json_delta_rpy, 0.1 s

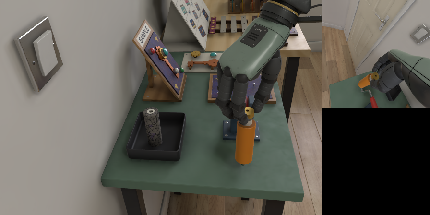R 601 56 168, 1 0 -100, 82 58 0, 24, tips 19 34 148, 31 78 149, 8 78 150, -13 49 78. Base. Camera 688 538 530, 13 -80 -58, -99 -9 -10

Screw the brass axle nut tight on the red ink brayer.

{"arm": {"position": {"x": 0.4, "y": -0.5, "z": 0.0}, "rotation": {"roll": -0.2, "pitch": 0.1, "yaw": 8.3}}}
